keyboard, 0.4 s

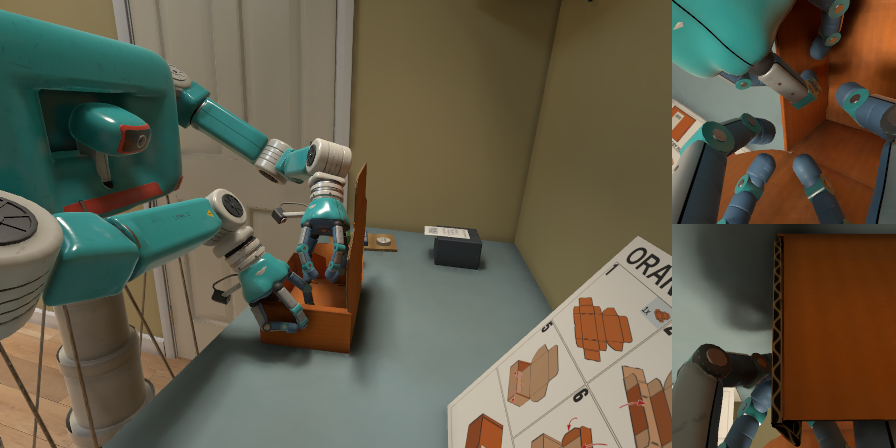R -53 326 485, 59 80 -9, 67 -43 61, 14, tips 0 -11 118, 18 0 119, 0 16 119, -12 0 119. L -15 251 515, -1 79 -61, -56 50 66, 55, tips 0 51 123, 17 0 123, 0 -18 123, -18 0 123. Base. Camera 373, 1 30 95, 100 -2 0

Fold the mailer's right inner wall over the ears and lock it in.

R> x14 L> d10 f12 s31 i3 l1 x19 index -5 0 0 middle 0 7 0 ring 5 0 0
